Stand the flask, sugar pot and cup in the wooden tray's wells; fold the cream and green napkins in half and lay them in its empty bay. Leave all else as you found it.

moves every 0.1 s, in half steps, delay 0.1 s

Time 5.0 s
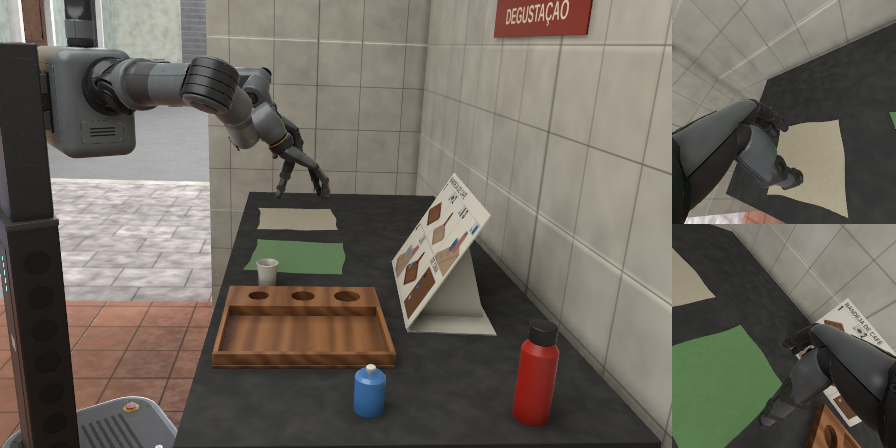C517 R478598638500600500592500538096t517487622i529606623m506607625r482607621e440525541 L460588726500600500421501438063t517492624i527413625m506412625r484413621e356532738

L498500508t500487499i499507500m500505500
Lt500499500i500502500m500502500
Lt500495500i500504500m500503500
Lt500505500i500498500m500501500
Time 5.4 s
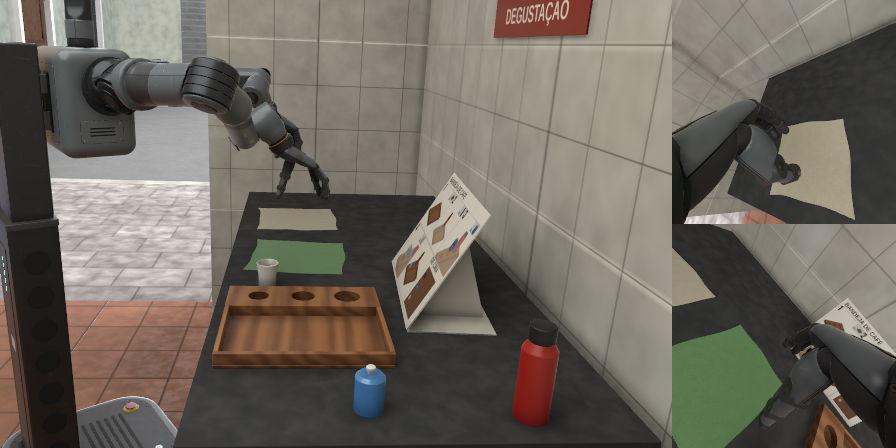C517 R478599638500600500592500538096t517487622i529606623m506607625r482607621e440525541 L460588728500600500422500438054t517486624i527418625m506415625r484415621e354532739

hold
B499500497
Lt500502500 B494500488
B488500474
R499498493 L498496495 B482501459
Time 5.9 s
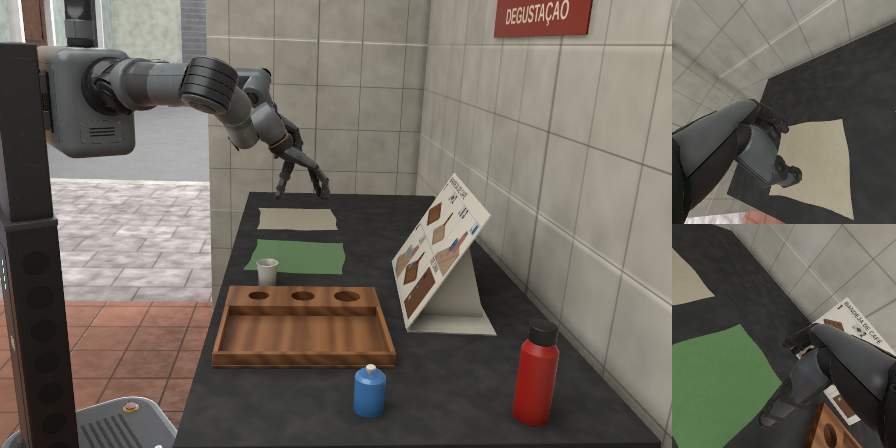C517 R478599636500600500593500537096t517487622i529606623m506607625r482607621e439525539 L460588727500600500421500439057t517490624i527416625m506416625r484415621e355532738

L498494490 B477501447
R497498492 B472502438
B468502433
R496498498 L498500499 B466502428
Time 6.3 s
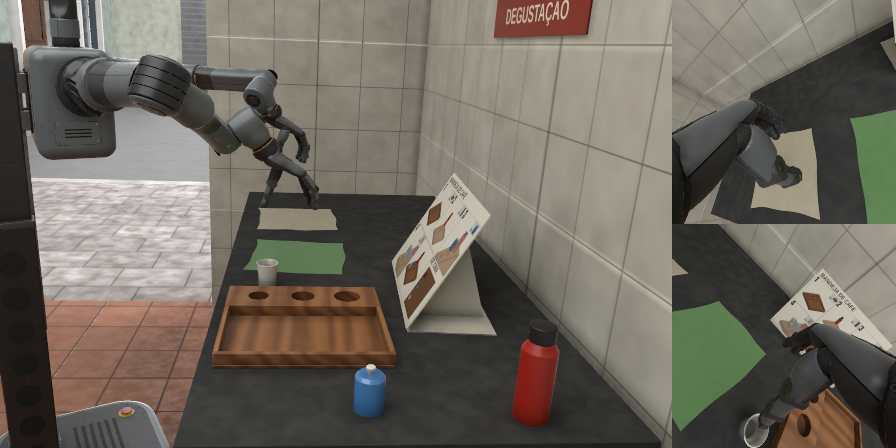C517 R471599608500600500597500523096t517487622i529606623m506607625r482607621e418525519 L467588701500600500413500451058t517490624i527416625m506416625r484415621e365532728

B465502426
B465503424
B466503427
B468502433
